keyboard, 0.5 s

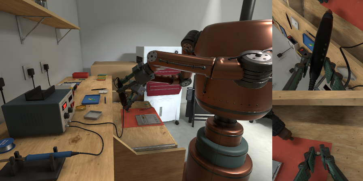R -64 419 960, -53 77 -36, -56 0 83, 16. L -85 222 785, -77 57 29, 9 54 -83, 37. Camera 449, 0 29 96, 100 -1 0

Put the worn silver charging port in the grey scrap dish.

R> f2 w1 L> x10
